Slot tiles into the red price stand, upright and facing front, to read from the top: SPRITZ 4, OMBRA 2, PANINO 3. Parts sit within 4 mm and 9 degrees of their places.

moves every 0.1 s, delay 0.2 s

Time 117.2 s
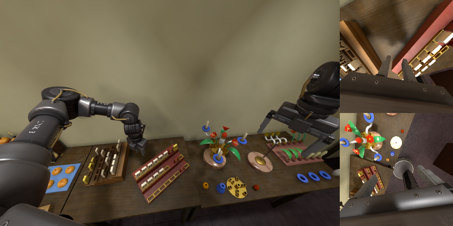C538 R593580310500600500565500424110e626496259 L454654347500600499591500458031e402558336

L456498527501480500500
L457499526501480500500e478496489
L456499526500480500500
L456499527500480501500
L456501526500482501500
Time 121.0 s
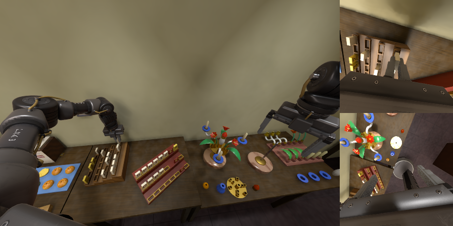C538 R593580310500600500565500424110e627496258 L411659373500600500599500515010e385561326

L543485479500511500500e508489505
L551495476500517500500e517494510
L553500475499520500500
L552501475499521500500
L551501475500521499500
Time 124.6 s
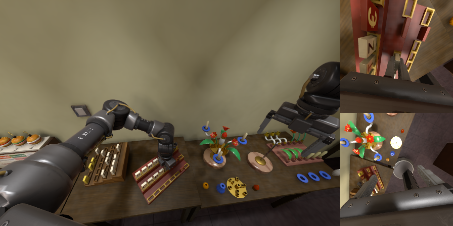C538 R593581310500600500565500424110e627496259 L495675334500600500565500424010e443575341

hold
hold
hold
hold
L500496500
L500488500
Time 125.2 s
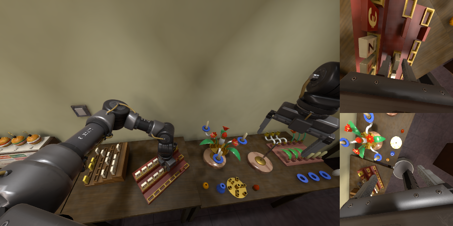C538 R593581310500600500565500424110e627496259 L495675334500600500565500424031e443575341

L499473500e498478504
L499457499e497466505
L495451500
L488455501
L473469503500498500500
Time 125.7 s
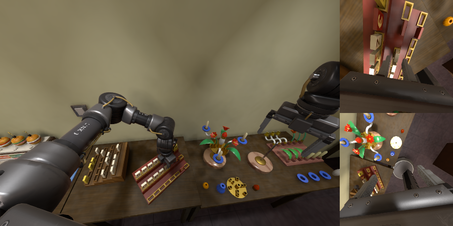C538 R593580310500600500565500424110e626496259 L495663334500600500565500424031e442568342

L456484505500494500500
L443497507500490500500
L437504507500486500500e439499491
L436506507499484500500e439499487
L438506507500483500500
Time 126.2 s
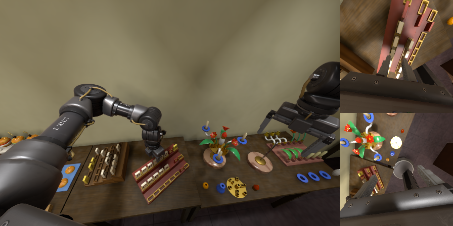C538 R593581310500600500565500424110e626496259 L477652336500600500571500430031e425558342

L439506507500483500500
L438506507500483501500
L437506507500483501500
L438507507500483500500e449500470
L438507507500482500500
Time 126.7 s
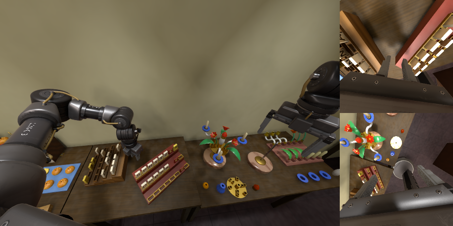C538 R593580310500600500565500424110e626496259 L447655339500600500588500453031e396559333

L438506507500482500500
L437506507500483501500
L438506507500483500500
L439506507500483500500
L438507507500483500500e474499471
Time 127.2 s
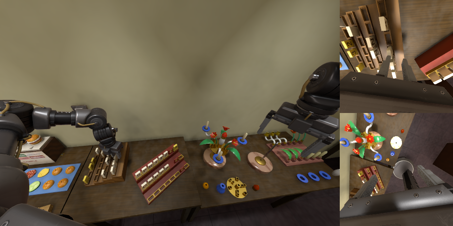C538 R593581310500600500565500424110e627496259 L417659343500600500598500480031e373560317

L438508508500483501500
L439511508501484501500
L443514507501486501500
L448519506500490500500
L458518504500495500500
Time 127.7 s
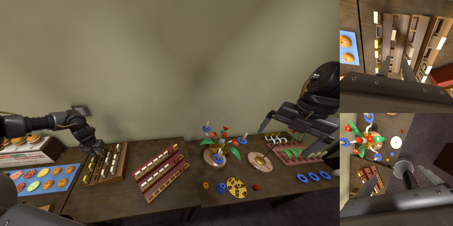C538 R593580310500600500565500424110e627496259 L387663346500600500600500508031e361560304

L471515503500498500500
L484509502
hold
hold
hold
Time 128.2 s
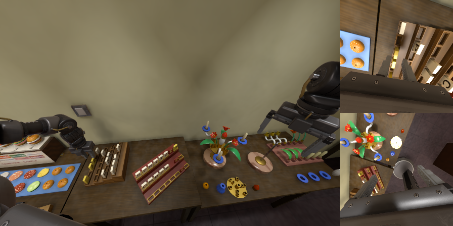C538 R593580310500600500565500424110e627496259 L372670348500600500599500515031e359564300

hold
L500511501
L500522501
L500530500e509511510
L500529500e509512510
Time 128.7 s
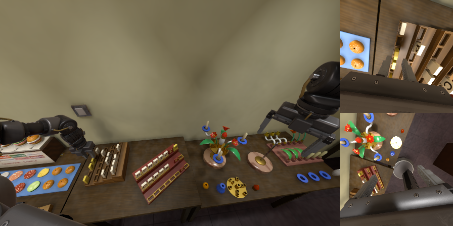C538 R593580310500600500565500424110e627496259 L372672348500600500599500515031e359564301

L500523500e508510509
L500515500501499501500
hold
hold
hold
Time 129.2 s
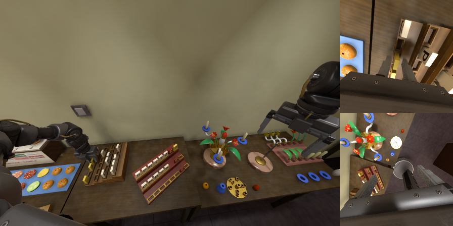C538 R593580310500600500565500424110e627496259 L372683348499600500599501515031e363569305

L500500500
hold
L500500500500500500469
hold
hold
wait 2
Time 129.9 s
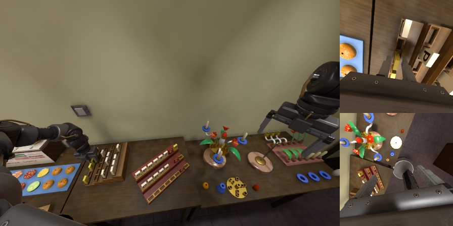C538 R593580310500600500565500424110e627496259 L372683348499600500599501515023e363570305

hold
L500495500
L500487500
L500472500
L501456499
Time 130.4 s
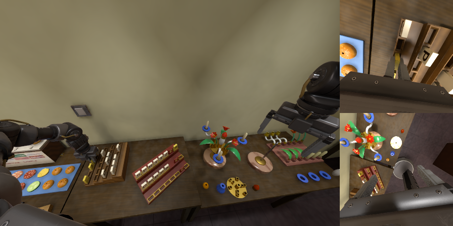C538 R593580310500600500565500424110e627496259 L372682348499600501599501515010e363569305

L503447500
L507447500
L520457500499502500500
L539470501499503500500e504488507
L554483502499506500500e513491519
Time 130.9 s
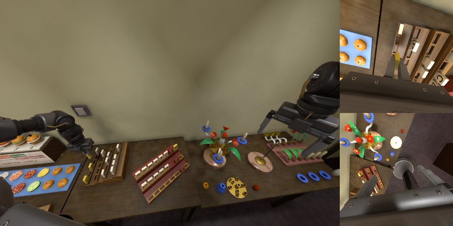C538 R593580310500600500565500424110e627496259 L373661348499600501599500515010e358561299

L561491502499509500500e519493525
L564495502499513499500
L565496502500514500500
L564496502500515500500
L564496502500515499500
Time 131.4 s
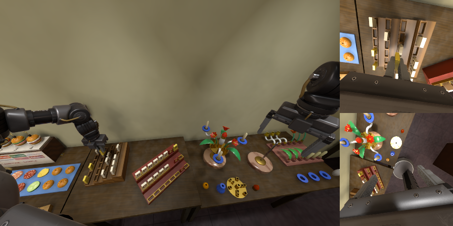C538 R593580310500600500565500424110e626496259 L400654349499600500600501501010e363557307

L564497502499515499500e538498534
L563496502499515500500e543497535
L563496502500515500500e545497533
L564496502500515499500e547498530
L563496501500515499500
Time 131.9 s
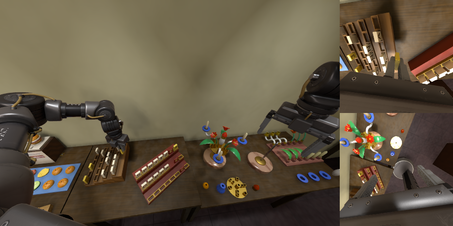C538 R593580310500600500565500424110e627496259 L430653350499600500597501476010e381557323

L563495502500515500500
L563496502500515500500
L564496502500515500500
L564497501500515499500e558496516
L564496502500515499500
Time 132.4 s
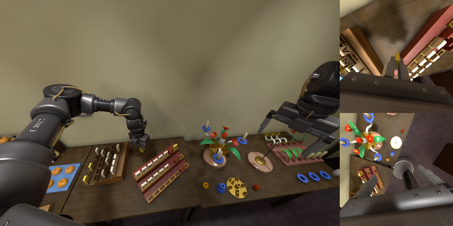C538 R593580310500600500565500424110e627496259 L461651351500600500588500453010e405556337

L564497502500515500500
L564498502500515500500
L563501502501514500500
L562506502500513499500
L558515501500510499500
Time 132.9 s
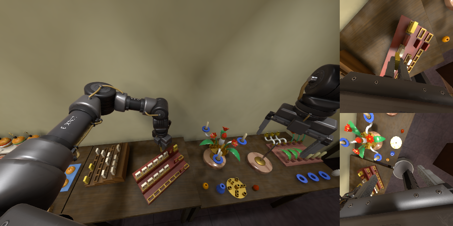C538 R593582310500600500565500424110e627497259 L491651352500600499574500432010e434557343

L551523501500507500500e556515490
L538525501501503500500
L525521501
L513512501
hold
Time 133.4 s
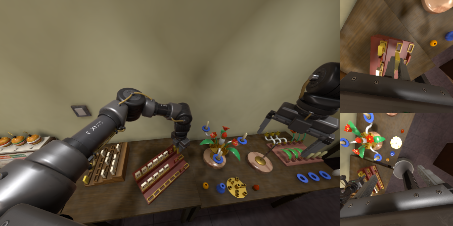C538 R593581310500600500565500424110e626496259 L515658353500600499565500424010e461562339

L500501500
hold
hold
L500510500
L500520499
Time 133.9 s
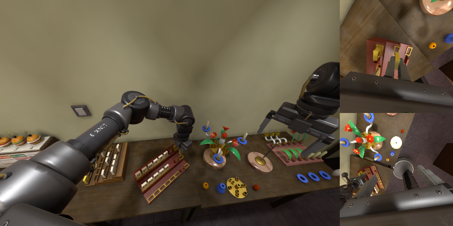C538 R593581310500600500565500424110e627496259 L518661353500600500565500424010e466564338

L500527499
L500525500
L499521500
L500516500
L500512500
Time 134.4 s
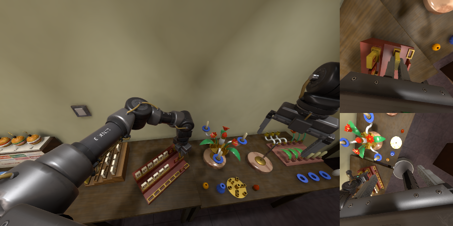C538 R593581310500600500565500424110e627496259 L518670353500600499565500424010e467571337

L500509500
hold
hold
hold
L500500499500500500521
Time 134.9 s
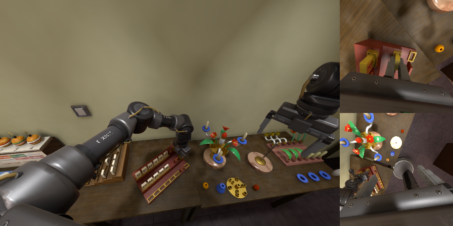C538 R593581310500600500565500424110e627496259 L518675353500600500565500424010e468575336

hold
hold
L500499500
L500498500
L500492500
L500483500
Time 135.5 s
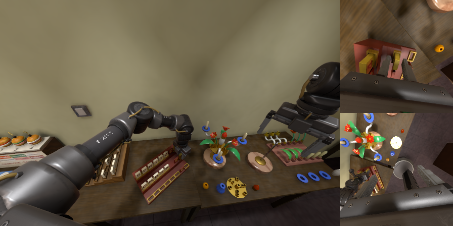C538 R593581310500600500565500424110e627496259 L518675353500600500565500424031e468575336

L499467501e496475507
L498456500e492467508
L488456501e482468510
L476466500500499500500e470476510
L459481502500496500500e459484512
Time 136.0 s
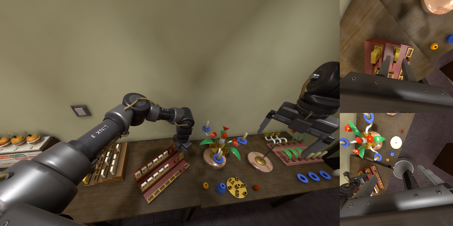C538 R593580310500600500565500424110e626496259 L517661353500600500565500424031e466566338

L448492503500493500500
L440500503499489500500
L438502503499487500500
L439503503500485500500
L439503503500484501500
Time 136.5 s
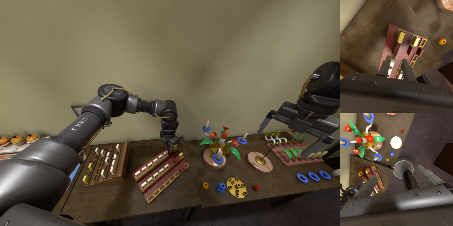C538 R593580310500600500565500424110e627496259 L496655354500600500573500431031e445559342

L440503503500484501500e447498494
L440503503500485500500
L440503503500485500500
L439503502500485500500
L439503502500484500500
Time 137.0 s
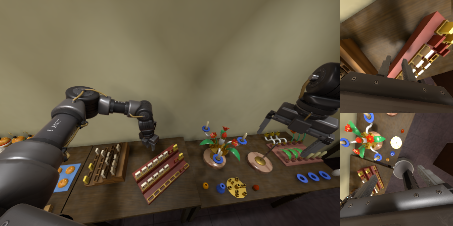C538 R593581310500600500565500424110e627496259 L467657356500600500588500452031e418560340

L440503503500484500500
L440503503500484500500e455499479
L440502503500485501500e459497478
L440502503500485501500e461496476
L440502503500485500500
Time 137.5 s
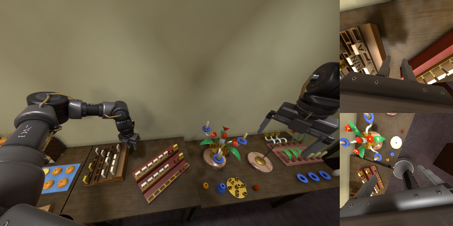C538 R593580310500600500565500424110e627496259 L438658357500600500597500476031e393560331

L440504503500484500500
L440505503500484500500
L440505503500486500500
L441507503500487500500
L445510503500490500500e483501483
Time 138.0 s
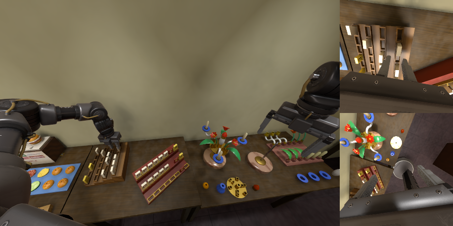C538 R593580310500600500565500424110e627496259 L409659358500600500600500502031e376560319

L452511503500493501500
L465510502
L478507501
L490504500
L497501500
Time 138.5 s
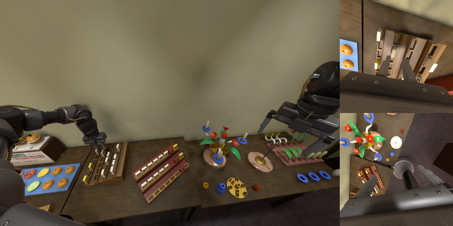C538 R593580310500600500565500424110e627496259 L386664360500600500599500514031e368561312

L500500500
hold
hold
L500511500
L500522501500499499500
L500530500
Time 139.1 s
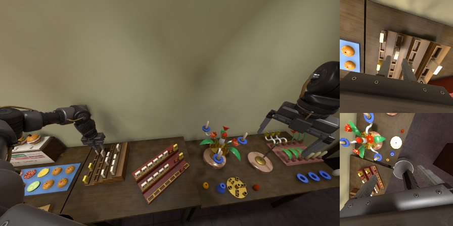C538 R593580310500600500565500424110e627496259 L384665360499600500599501514031e367562311

L500529501
L501523500
L501514500
L500506499
L500502499
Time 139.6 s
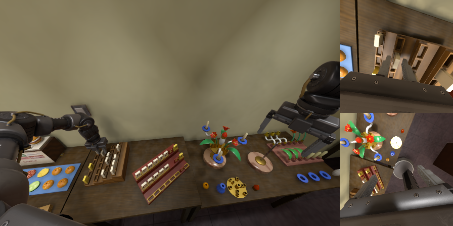C538 R593580310500600500565500424110e627496258 L384676360500600500599500515031e371569313

hold
hold
hold
L500500500501500500469
hold
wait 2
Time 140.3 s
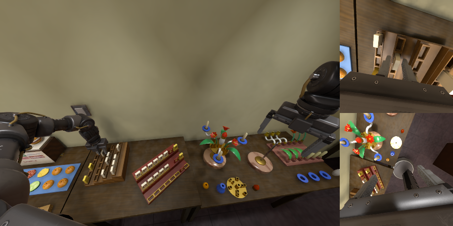C538 R593580310500600500565500424110e627496259 L384678360500600500599500515031e371570314

hold
hold
L500495500
L500487500
L500472500
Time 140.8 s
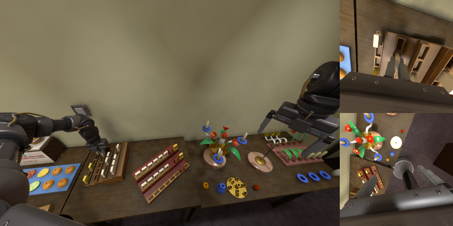C538 R593580310500600500565500424110e627496259 L384678360500600501599500515010e371570313

L500457500e490476494
L501445500
L501442499
L507449494499503500500
L519461487499508500500
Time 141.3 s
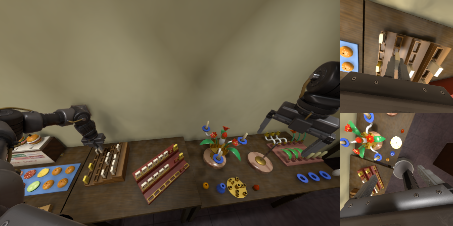C538 R593580310500600500565500424110e627496259 L384663360500600501599499515010e367561310

L531477478499521500500
L541491472499538500500
L544500470499552500500e503496504
L543503471500559500500e506496507
L540503473500560500500e509497510
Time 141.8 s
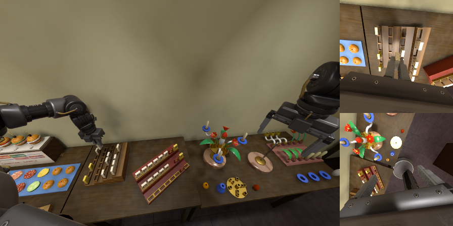C538 R593580310500600500565500424110e627496259 L395647353500600501599500489010e363555306

L539503473499560500500e511498513
L539503473499560500500e512499515
L538503473500560499500e516500516
L539503473500561499500e517500518
L539504473499561500500e523500523
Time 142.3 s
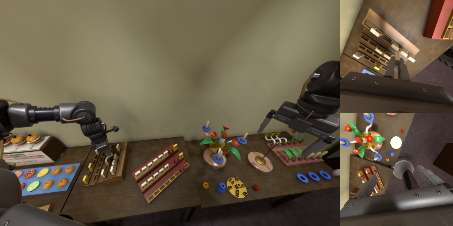C538 R593580310500600500565500424110e627496259 L414648339500600500546500411010e367553311

L538503473499560500500e528501525
L538503473500560500500
L538503473500560500500
L538504474500560500500
L538503474499560500500e544505527
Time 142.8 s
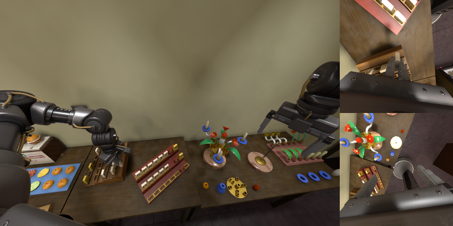C538 R593580310500600500565500424110e627496259 L433650327500600500449500414010e379554322

L539504474499560499500e548505527
L539504474500560499500
L538506474500559500500
L539511473500558500500
L540518472500556500500e571516517
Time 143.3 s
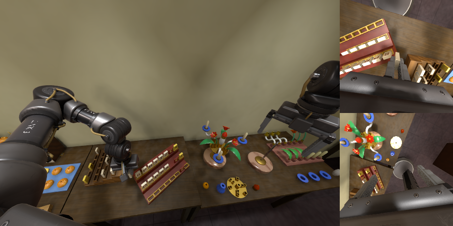C538 R593580310500600500565500424110e626496258 L451651314500600500400500498010e401557335

L539526472499547499500e569521510
L534533476500532500500e559529504
L526533481500517500500
L517525488500508500500
L508515493
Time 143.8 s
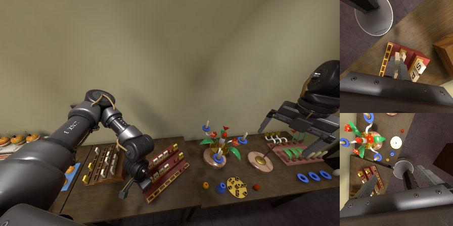C538 R593580310500600500565500424110e626496259 L468659302499600500428500569010e432567342

L503506497
hold
hold
hold
L500509501500499499500
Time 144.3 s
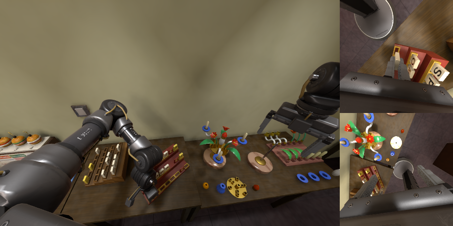C538 R593581310500600500565500424110e627496259 L475669298499600500436500577010e439575341

L500519502
L499526501
L499526500
L500522500
L500516500
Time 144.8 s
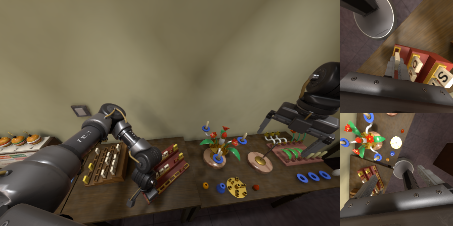C538 R593581310500600500565500424110e627496259 L475675298500600499435500576010e437581340

L501511500
L500508499
L500505500
hold
hold
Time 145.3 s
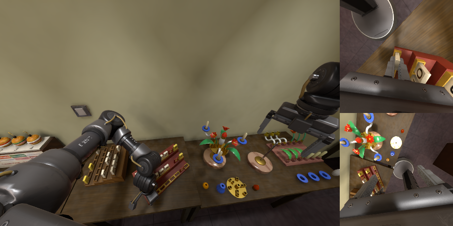C538 R593581310500600500565500424110e626496259 L475683298500600500435500576010e434587338

hold
L500500500501500500521
hold
hold
hold
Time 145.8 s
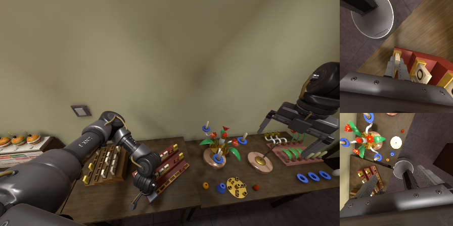C538 R593581310500600500565500424110e627496259 L474683298500600500435500576010e434588337

hold
hold
L500495500
L500487500
L500474500e507477508
L500459500e511464511
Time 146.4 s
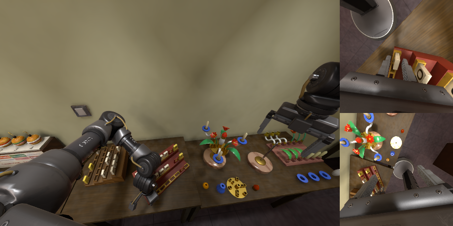C538 R593581310500600500565500424110e627496259 L475683298500600500435500576031e435587337

L497452503e506457511
L491454509500499500500e492455509
L481464519499495501500
L470476531499490500500
L463486539500485500500
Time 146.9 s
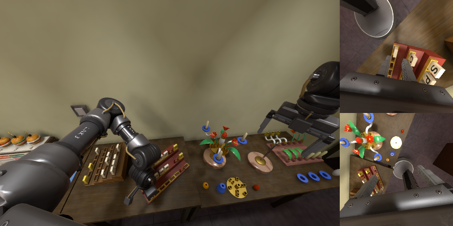C538 R593580310500600500565500424110e626496259 L473665300501600501435500576031e436571342

L460492541500482500500
L461494540500480500500
L463494538500480500500
L464494538500480501500
L464495539500480501500e460488482
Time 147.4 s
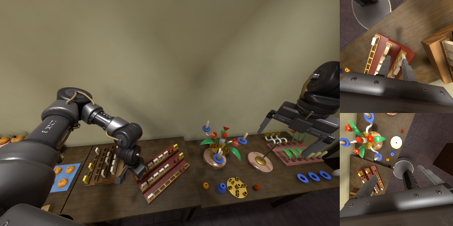C538 R593580310500600500565500424110e627496258 L457657317501600500419501558031e408560337

L463495539501479500500
L463495539501479500500
L463495539500480500500
L463495539500480501500
L463496539500480501500
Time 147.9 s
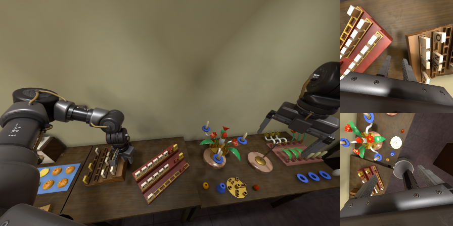C538 R593581310500600500565500424110e627496259 L439655335500600500404500527031e387555328

L463497539501479501500
L463499539501481500500
L465501538501485500500e496497497
L470503532500490500500e499500500
L479503522e502499502
